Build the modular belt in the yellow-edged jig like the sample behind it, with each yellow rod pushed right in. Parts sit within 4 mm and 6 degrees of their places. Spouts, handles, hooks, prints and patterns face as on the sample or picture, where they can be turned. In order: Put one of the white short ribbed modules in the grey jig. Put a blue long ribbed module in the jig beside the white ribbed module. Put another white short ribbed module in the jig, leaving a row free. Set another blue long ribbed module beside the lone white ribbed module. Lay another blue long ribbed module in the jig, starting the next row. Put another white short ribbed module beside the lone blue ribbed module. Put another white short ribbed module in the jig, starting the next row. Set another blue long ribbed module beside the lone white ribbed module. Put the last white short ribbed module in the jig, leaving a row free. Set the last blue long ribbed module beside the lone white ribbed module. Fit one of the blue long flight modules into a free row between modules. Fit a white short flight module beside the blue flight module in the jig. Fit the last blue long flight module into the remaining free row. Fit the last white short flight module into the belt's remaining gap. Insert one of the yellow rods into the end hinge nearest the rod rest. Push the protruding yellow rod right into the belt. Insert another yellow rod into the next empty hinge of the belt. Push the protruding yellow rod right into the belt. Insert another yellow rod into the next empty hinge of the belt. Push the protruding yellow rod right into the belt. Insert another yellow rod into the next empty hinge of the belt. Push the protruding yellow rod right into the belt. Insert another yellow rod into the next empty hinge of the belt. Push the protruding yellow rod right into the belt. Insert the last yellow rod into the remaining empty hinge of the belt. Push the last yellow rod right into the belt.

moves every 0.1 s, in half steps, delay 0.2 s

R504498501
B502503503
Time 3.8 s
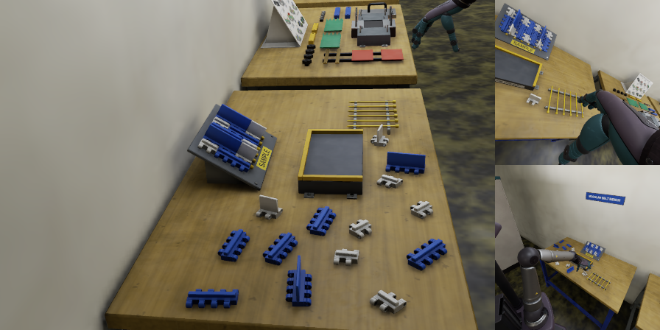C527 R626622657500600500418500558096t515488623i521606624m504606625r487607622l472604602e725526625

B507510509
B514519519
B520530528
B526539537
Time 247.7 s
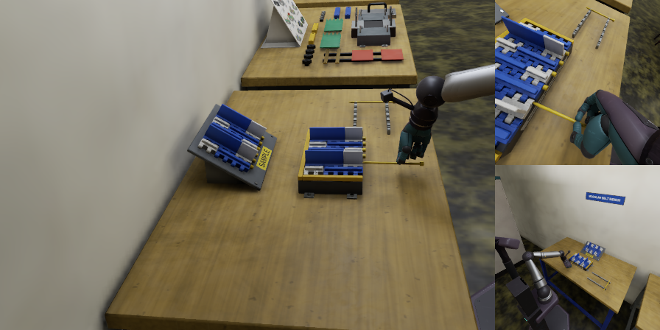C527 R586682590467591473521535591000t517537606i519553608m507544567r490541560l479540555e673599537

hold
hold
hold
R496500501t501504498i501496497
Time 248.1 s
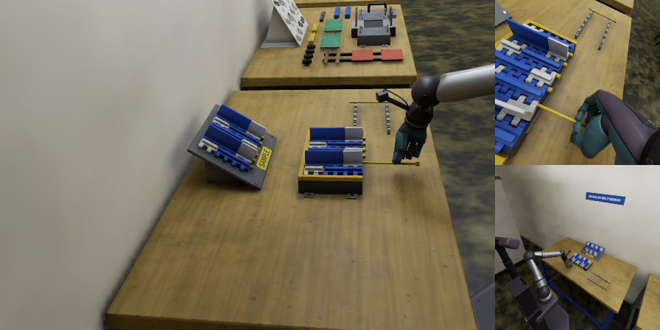C527 R584682591467591473521535591000t517537606i519553608m507544567r490541560l479540555e672600538

R485500504t502507496i502493495l500500499
R469498508t502512494i502489493m500501498r500501498
R452498512t502512493i502488492l500501498
R436498514m500500497r500501497l500501498
R429500515t502512493m500500498l500501498
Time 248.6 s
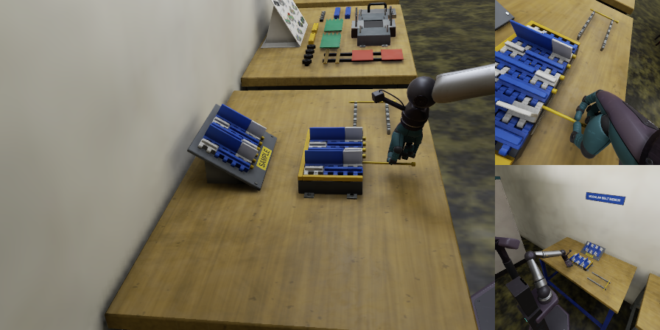C527 R579682592467590473521535591000t517537606i520553608m507545566r490542559l478541553e667601538

R436498514m500500498
R450498512r499501499
R471498506
R487500504
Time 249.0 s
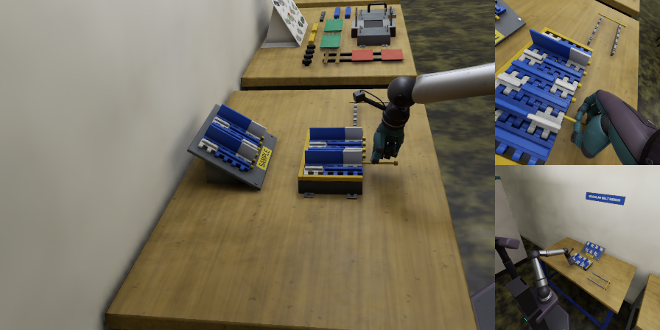C527 R568682594467591473521535591000t516538606i519553608m507545563r490542557l478542552e658605541

hold
hold
R500498500t503509495i502491494
R500498498t501503498i501497498
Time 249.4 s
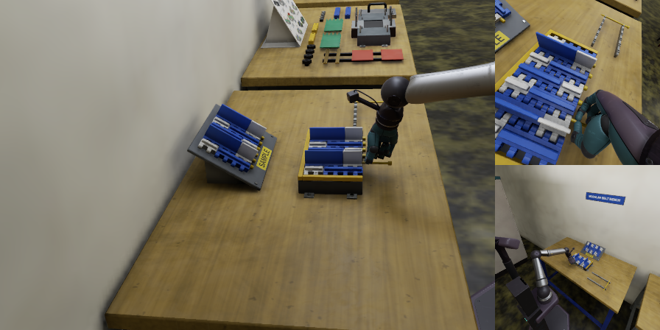C527 R566682594467590473521535591000t516538606i519553608m507545563r489543556l478542552e656605542

Rt500499500i500501500
R502498498t500496500i500503500
Rt499494501i499505500
R502496500t500491501i499513500m500499505r500500502l500500502
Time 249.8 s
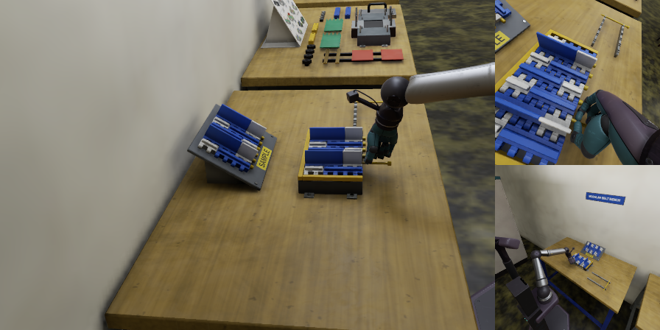C527 R566682594467590473521535591000t517537605i519554608m507545563r489543556l478542552e656605542

R507482507t500495501i498513500m500500506r500498506l501498505e504500499
R515470508t501497500i499512499m499500507l500499503
R546468490499500504500t501500500m499500506r500499503l501497504
R577476464499498508500i500499500m499499505r500500502l501498503
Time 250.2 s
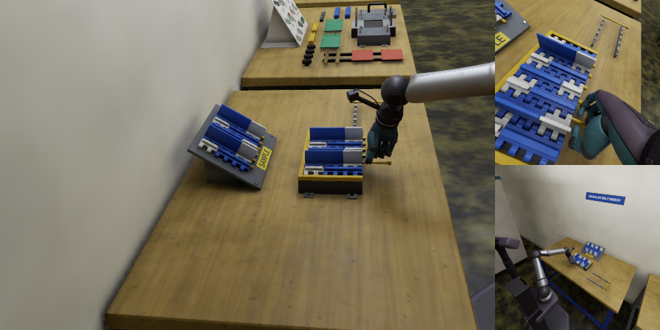C527 R567680594467590473521535591012t517529606i517567608m507544569r490541561l478540555e657605541

R600484444497498510500i500496500r500500502
R602488443497498510500i500495501
R572492461i500497500r500500502l500501501
R537496481r500500502
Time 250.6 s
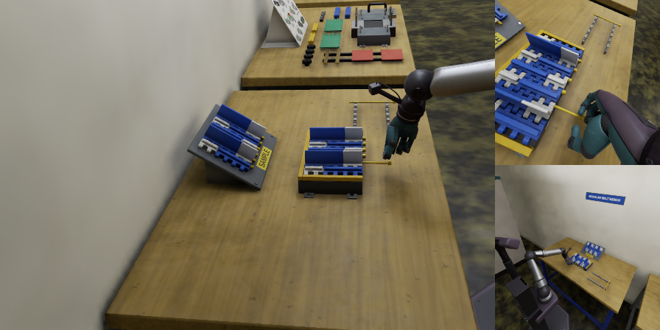C527 R581676586462588472519537591011t517529606i517566608m506543574r490541564l479538558e675598538

Rl500501501
hold
hold
hold
